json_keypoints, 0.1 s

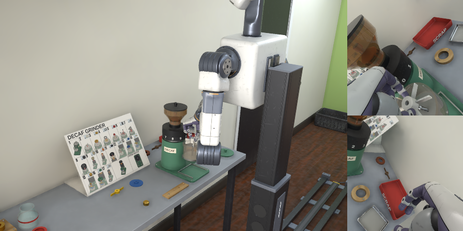R 437 -371 291, 0 0 -100, 82 57 0, 26, tips 15 26 124, 24 67 125, 7 67 125, -10 40 66, -21 39 60. L 328 -24 207, 0 0 -100, -98 21 0, 11, tips 15 -28 124, 15 -64 126, 7 -45 62, -10 -42 56, -22 -42 51. Base. Camera -642 1353 961, 58 -73 -36, -77 -63 3
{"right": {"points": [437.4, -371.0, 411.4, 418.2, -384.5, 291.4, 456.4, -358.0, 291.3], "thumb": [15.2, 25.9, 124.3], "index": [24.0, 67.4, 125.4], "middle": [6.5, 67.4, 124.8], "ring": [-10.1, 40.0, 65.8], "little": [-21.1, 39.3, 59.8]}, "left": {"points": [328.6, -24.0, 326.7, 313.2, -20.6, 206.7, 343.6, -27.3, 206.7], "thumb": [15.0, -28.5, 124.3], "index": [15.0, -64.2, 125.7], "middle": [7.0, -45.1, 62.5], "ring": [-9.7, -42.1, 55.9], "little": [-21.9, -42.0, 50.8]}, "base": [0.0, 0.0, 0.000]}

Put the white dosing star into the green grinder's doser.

{"right": {"points": [437.6, -370.8, 411.4, 418.3, -384.4, 291.5, 456.7, -357.8, 291.4], "thumb": [15.2, 26.0, 124.3], "middle": [6.5, 67.3, 124.8], "ring": [-10.1, 40.0, 65.9], "little": [-21.6, 39.2, 59.2]}, "left": {"points": [328.5, -25.5, 321.7, 318.6, -22.7, 201.7, 338.2, -27.0, 201.7], "thumb": [15.8, -37.1, 122.1], "index": [16.0, -56.1, 123.2], "middle": [6.9, -45.1, 62.4], "ring": [-9.8, -42.2, 55.8], "little": [-21.5, -41.7, 51.2]}}
